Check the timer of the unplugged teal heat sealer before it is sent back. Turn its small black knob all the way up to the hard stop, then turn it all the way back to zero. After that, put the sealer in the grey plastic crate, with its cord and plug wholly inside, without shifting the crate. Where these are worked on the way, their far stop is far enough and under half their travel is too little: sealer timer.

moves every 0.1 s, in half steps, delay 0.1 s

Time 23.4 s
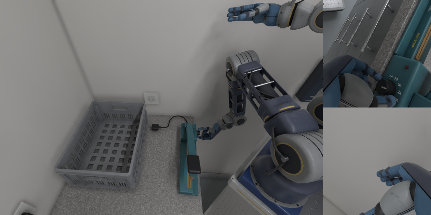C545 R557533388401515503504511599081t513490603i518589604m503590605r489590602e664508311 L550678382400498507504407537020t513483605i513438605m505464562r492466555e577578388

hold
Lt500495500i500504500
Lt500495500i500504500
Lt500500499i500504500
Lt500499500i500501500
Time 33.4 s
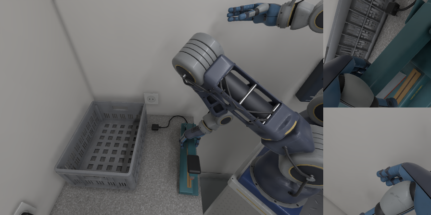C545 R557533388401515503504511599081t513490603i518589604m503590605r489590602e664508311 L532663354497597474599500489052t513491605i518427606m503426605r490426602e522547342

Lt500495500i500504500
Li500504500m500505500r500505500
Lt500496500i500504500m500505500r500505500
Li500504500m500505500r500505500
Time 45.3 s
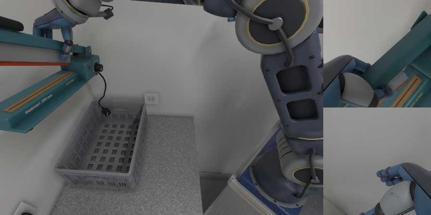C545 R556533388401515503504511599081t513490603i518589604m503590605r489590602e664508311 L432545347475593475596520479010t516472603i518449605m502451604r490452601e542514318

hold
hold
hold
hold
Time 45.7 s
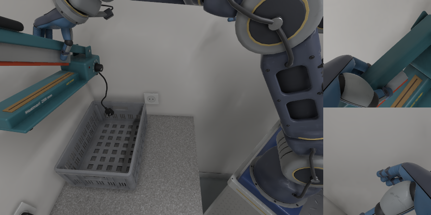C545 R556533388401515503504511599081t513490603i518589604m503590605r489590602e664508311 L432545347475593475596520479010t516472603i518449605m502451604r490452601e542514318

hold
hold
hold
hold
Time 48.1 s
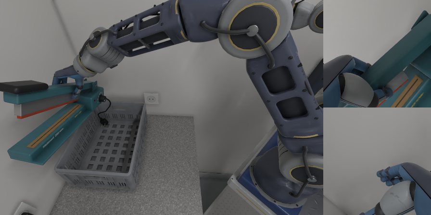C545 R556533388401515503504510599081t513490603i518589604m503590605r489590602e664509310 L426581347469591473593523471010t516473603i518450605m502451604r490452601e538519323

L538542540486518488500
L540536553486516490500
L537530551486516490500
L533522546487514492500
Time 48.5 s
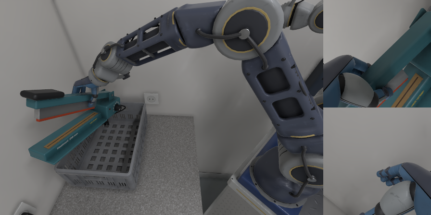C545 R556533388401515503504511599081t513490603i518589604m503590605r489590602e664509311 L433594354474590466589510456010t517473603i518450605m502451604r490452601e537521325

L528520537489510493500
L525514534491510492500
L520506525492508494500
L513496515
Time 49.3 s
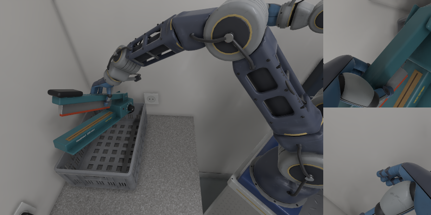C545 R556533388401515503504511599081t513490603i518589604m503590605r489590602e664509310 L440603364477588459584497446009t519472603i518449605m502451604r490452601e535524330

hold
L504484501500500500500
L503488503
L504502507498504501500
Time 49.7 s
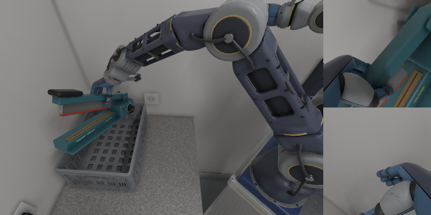C545 R556533388401515503504511599081t513490603i518589604m503590605r489590602e664509310 L440603364477588459584497446009t519472603i518449605m502451604r490452601e535524330

L504518511496508501500
L504530513497512503500
L503540516497514503500e488520521
L504550518495516504500e486526530
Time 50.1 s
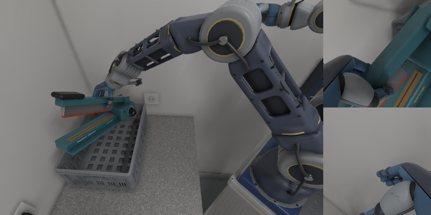C545 R556533388401515503504511599081t513490603i518589604m503590605r489590602e664509310 L440610366474587458581496442009t519472603i517449605m502451604r490452601e534527333

L505558515495516504500e490532541
L508558512499514504500e500534552
L508556506503510503500e510538564
L509550501504504501500e517546574
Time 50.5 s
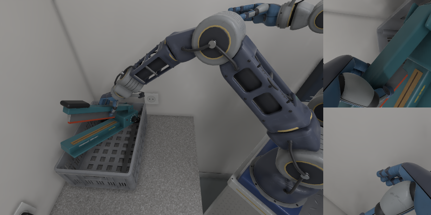C545 R556533388401515503504511599081t513490603i518589604m503590605r489590602e664508310 L440625369467585459574496432009t519472603i518449605m502451604r490452601e532534342

L508542498504502501500e523554579
L506536498e520558571
L508540498504500499500e513560561
L506538494509498495500e494544529
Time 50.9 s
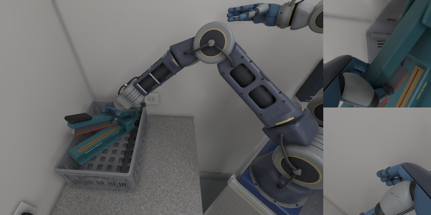C545 R556533388401515503504511599081t513490603i518589604m503590605r489590602e664509310 L440639369466587463571498430009t519472603i517449605m502451604r490452601e537549361

L501524489513498494500e479524500
L499516490517498493500e472510484
L502514493518500490500e469504476
L502510493518500490500e466504473
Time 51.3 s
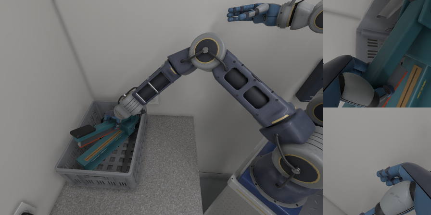C545 R556533388401515503504511599081t513490603i518589604m503590605r489590602e664509310 L440647368471591471572501431009t520472603i517449605m502452604r490454601e534552360

L502510493516500491500e466506473
L500508492517500493500e471506475
L500508492515500493500e474508479
L500508492513500494500e478510482
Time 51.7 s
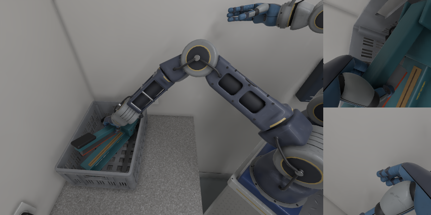C545 R556533388401515503504511599081t513490603i518589604m503590605r489590602e664508311 L439652367478596483573504431009t520472603i517449605m502452604r490454600e528554355

L500508492511500496500e478512484
L499508490508500498500e479514486
L499508490506500498500e482514489
L498508488506500498500e482516489
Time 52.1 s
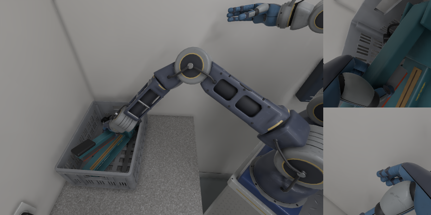C545 R556533388401515503504511599081t513490603i518589604m503590605r489590602e664509310 L438658365482598490573507432009t520472603i517449605m502452604r490454600e523559352

L499504490506500498500e484514490
L502502493e487510493
Le492510494
hold
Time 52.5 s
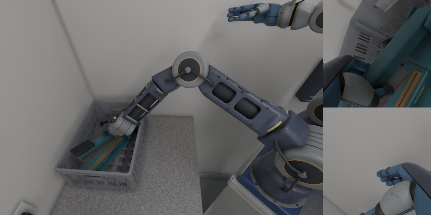C545 R557533388401515503504511599081t513490603i518589604m503590605r489590602e664508311 L437659364482598492573508432009t520472603i517450605m502452603r490454600e522560351

hold
L505490496500500500500
L507478502498500501500
L509464508496500501500
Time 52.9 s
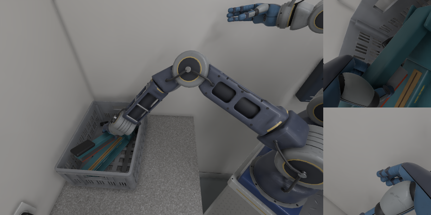C545 R556534388401515503504511599081t513490603i518589604m503590605r489590602e664509311 L437659364482598491573508432009t520472603i517449605m502452603r490454600e522559352

L511450513496500501500
L512448511499504503500
L510460505500508500500
L508472498500510500500
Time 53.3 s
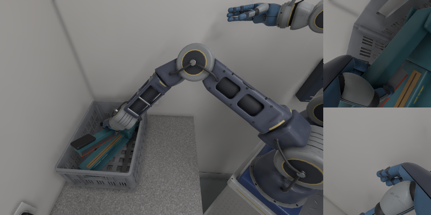C545 R556533388401515503504511599081t513490603i518589604m503590605r489590602e664509310 L439653365480597488571506430008t520472603i517449605m502452603r490454600e525554352

L505480494502510499500
L503486491504510499500
L503494489504510499500
L501502489504506499500
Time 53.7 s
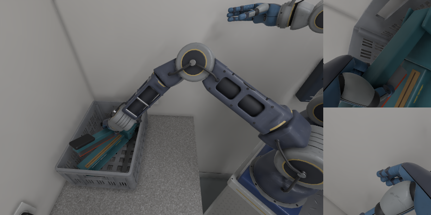C545 R556533388401515503504511599081t513490603i518589604m503590605r489590602e664509310 L438653363479597489566506425008t521471603i517449605m502453603r490455600e524554350

L500508492506504498500
L499512490507502496500
L498512488
L498510488505500496500
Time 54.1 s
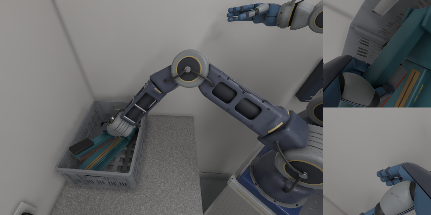C545 R556533388401515503504511599081t513490603i518589604m503590605r489590602e664509310 L438658362481598493565507425008t521471603i517449605m502452603r490454600e521557349

L499506490
L501502491
hold
hold
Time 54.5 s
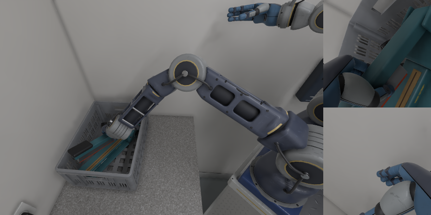C545 R557533388401515503504511599081t513490603i518589604m503590605r489590602e664509311 L437659362482598494565508424008t521472603i517449605m502453603r490454600e519559347

hold
L505496496499498503500
L508490498495498504500
L509480503491500505500
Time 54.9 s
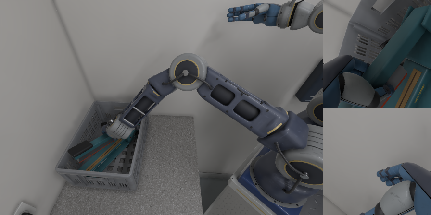C545 R556533388401515503504511599081t513490603i518589604m503590605r489590602e664509311 L437659362481598492566507425008t521471603i517449605m502452603r490454600e520559348

L513470508489498506500
L515458514488498508500
L514454517484498509500
L514454517484498509500
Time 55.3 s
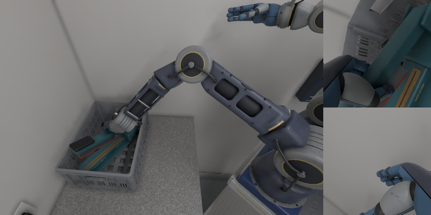C545 R556533388401515503504511599081t513490603i518589604m503590605r489590602e664509310 L439655363476596483566503425008t521471603i517449605m502452603r490454600e524556352

L514452517486498509500
L513446515486498509500e529476520
L512438513486500509500e530470514
L511428509486500509500e527456498
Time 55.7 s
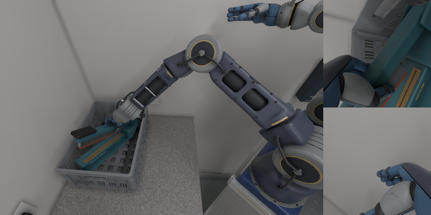C545 R556533388401515503504511599081t513490603i518589604m503590605r489590602e664509310 L440647366471591471567498426008t521471603i517449605m502452603r490454600e531552357

L509420501488498508500e516446478
L502418487492496507500e504442459
L493422471493494504500e503452463
L484436448496492501500e502478485
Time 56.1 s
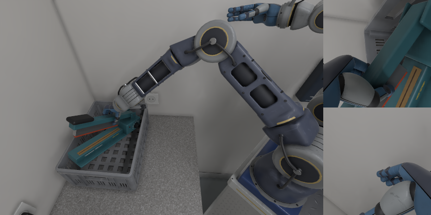C545 R556533388401515503504511599081t513490603i518589604m503590605r489590602e664509310 L440633365467587463569495428008t521471603i517449605m502452604r490454600e536542354

L480448435497490499500e504500507
L478456429497490497500e498514515
L480458437494494495500e492514509
L482460449493500492500
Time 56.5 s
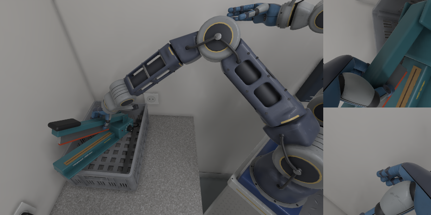C545 R556533388401515503504511599081t513490603i518589604m503590605r489590602e664508310 L435625351472586458573492433008t522471603i517449605m502452604r490454600e536540353

L485466459492504488500
L490472468493506490500
L495476477493506492500
L498480486
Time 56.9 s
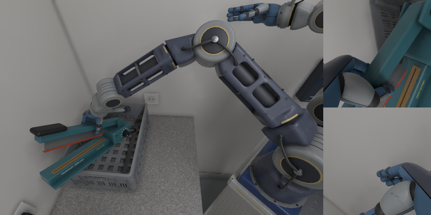C545 R556533388401515503504511599081t513490603i518589604m503590605r489590602e664508310 L431621342477586454571482431008t522471602i517449605m502452604r490454600e533543352

hold
hold
L505484503
hold
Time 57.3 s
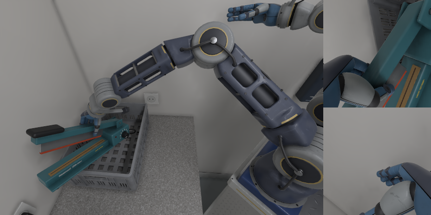C545 R556533388401515503504511599081t513490603i518589604m503590605r489590602e664508310 L431621341478586453570481431008t522471602i517449605m502452604r490454600e532543352

hold
L504486501
L504488501
hold
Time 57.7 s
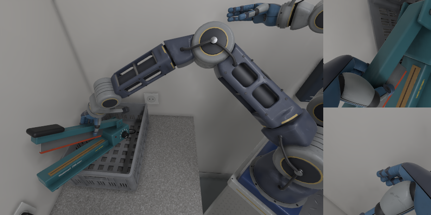C545 R556533388401515503504511599081t513490603i518589604m503590605r489590602e664508310 L431621341477586453570481431008t522471602i517449605m502452604r490454600e532543352

hold
hold
R508506498493500498500
R509516495484500495500
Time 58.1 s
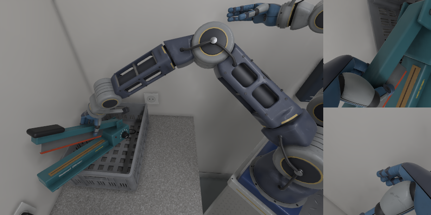C545 R556534388401515503504511599081t513490603i518589604m503590605r489590602e664508310 L431621341477586453570481431008t522471602i517449605m502452604r490454600e532543352

R510520493479500492500
R512524492474500491500
R514528491472498490500
R514530491469498489500
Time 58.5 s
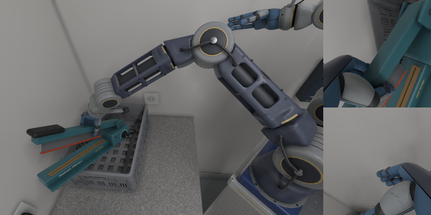C545 R558539386402521499505528596081t513490603i518589604m503590605r489590602e667509312 L431621341477586453570481431008t522471602i517449605m502452604r490454600e532543352

R514530491469500489500 L504484501499500498500
R515530493469500489500
R514530491470498491500
R514528491470498491500
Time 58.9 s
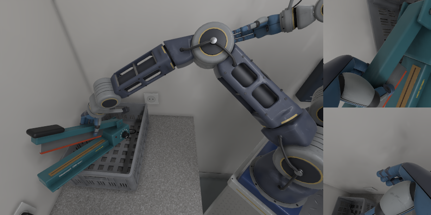C545 R561548384405529491508552585081t513490603i518589604m503590605r489590602e670508319 L431621341478586453570480431008t522471602i517449605m502452604r490454600e532543352

R513526494474500489500
R511522494479500492500
R511516494482498495500
R509512495486498496500
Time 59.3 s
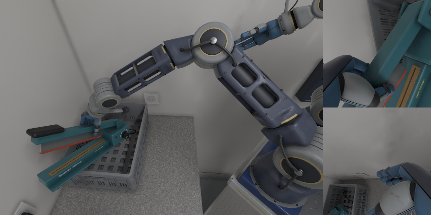C545 R563552383406532486511565575081t513490603i518589604m503590605r489590602e671507322 L431621341478586453570480431008t522471602i517449605m502452604r490454600e532543352

R505506496492500496500
hold
hold
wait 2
R506496498
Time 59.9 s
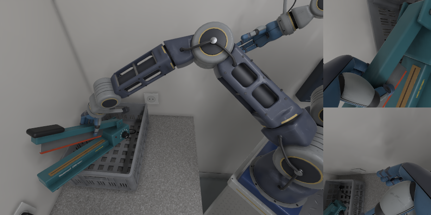C545 R563554382407534484512568572081t513490603i518589604m503590605r489590602e670506323 L431621341478586453570480431008t522471602i517449605m502452604r490454600e532543352

hold
hold
hold
R518484509498502501500 L504480505500496500500
R531468519494504502500 L505474509499490503500
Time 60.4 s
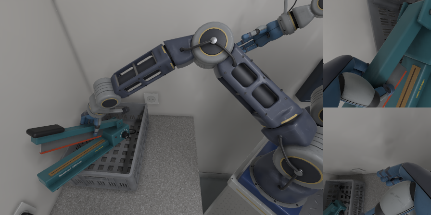C545 R564554382407533484512568572081t513490603i518589604m503590605r489590602e671506323 L431621341478586453570480431008t522471602i517449605m502452604r490454600e532543352

R540456527490504503500 L507470515497486505500
R543452530490504503500 L507466517497482505500
R543452530490504503500e514504506 L508464518495480506500
R540456527490504501500e511502507 L508460518495478506500
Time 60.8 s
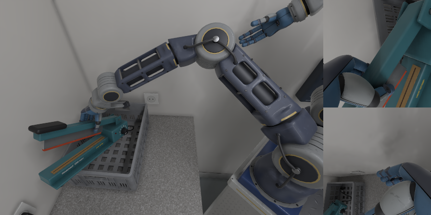C545 R571545388406531485513573568081t513490603i518589604m503590605r489590602e674508322 L431618344480584450577482439008t522471602i517449605m502452604r490454600e535546358

R534464521492504500500 L507458521496474508500
R526474515 L506454519494472508500
R515484508499502503500 L507452521492472509500
L507452521494472508500
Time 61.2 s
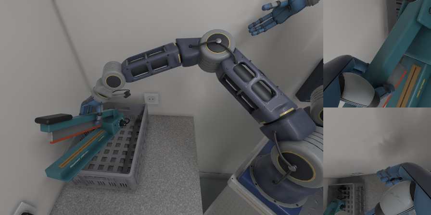C545 R578538393406530486514576563081t513490603i518589604m503590605r489590602e676509323 L433612348486582444588484455008t522471602i517449605m502452604r490454600e540555367

R502498499500500500500 L505452523497472509500
L504448526499474511500
L500446534509478510500
R503498497 L495446537518484509500
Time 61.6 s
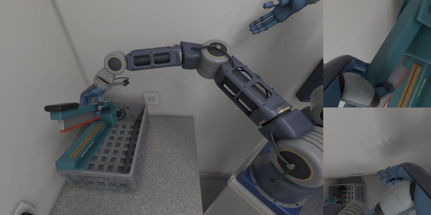C545 R578537394405529486514577562081t513490603i518589604m503590605r489590602e676509323 L434605353493580440596489474008t522471602i517449605m502452604r490454600e542564372

L493450538521488508500
L492454536521488508500
L493456532519490509500
L496460526517492507500
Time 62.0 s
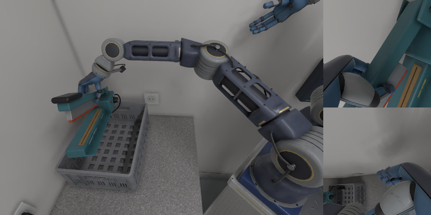C545 R578537394405529486514577562081t513490603i518589604m503590605r489590602e676509323 L432598362495587452599497484008t522471602i517449605m502452604r490454600e540563370

L498466521514494506500
L499470517512496505500
L501476510509498503500
hold
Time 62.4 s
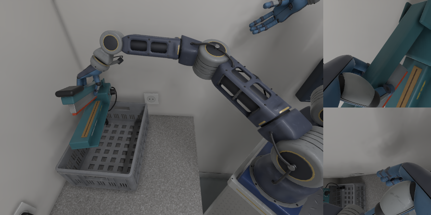C545 R578537394405529486514577562081t513490603i518589604m503590605r489590602e676509323 L431594368493592461599502489008t522471602i517449605m502452603r490454600e539561369

L502484499
hold
hold
L504484501503500503500
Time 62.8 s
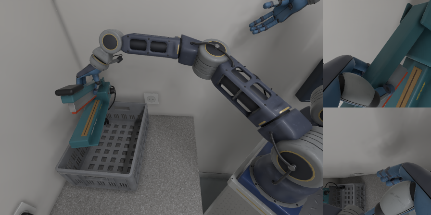C545 R578537394405529486514577562081t513490603i518589604m503590605r489590602e676509323 L430593368493592462599503489008t522471602i517449605m502452603r490454600e539561369

L506484500
L516488499
L530492495
L542494493500500500500
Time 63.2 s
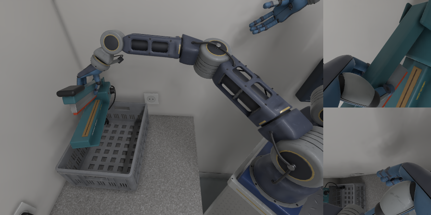C545 R578537394405529486514577562081t513490603i518589604m503590605r489590602e676509323 L432594368492592463599504489008t522471602i517449605m502452603r490454600e541561370

L550496493
L560502496498500501500
L564508503497500499500
L560522517496500499500
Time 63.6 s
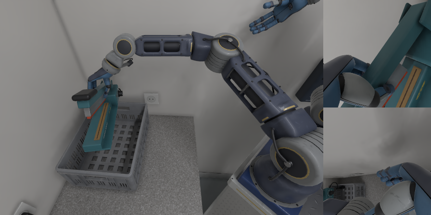C545 R578537394405529486514577562081t513490603i518589604m503590605r489590602e676509323 L442597366493592461599503489008t522471602i517449605m502452603r490454600e552559376

L550534524494500500500
L537544511493500498500
L526546488493500498500e517524514
L518542478493500498500e509520510
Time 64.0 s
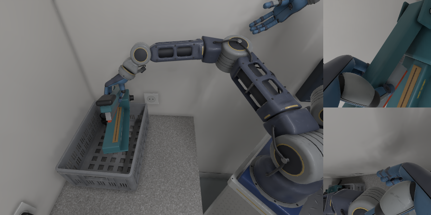C545 R578537394405529486514577562081t513490603i518589604m503590605r489590602e676509323 L453609369495590456599500489008t522471602i517449605m502452603r490454600e563565382

L515536483493502498500e507520508
L513526488493502498500e504514505
L512518490e501510504
L509504495e501502502
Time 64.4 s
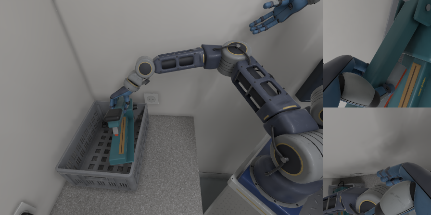C545 R578537394405529486514577562081t513490603i518589604m503590605r489590602e676509323 L456618365496588452599498488008t523471602i517449605m502453603r490455600e564569384

L504492501
L501486502498500501500
hold
L503486501
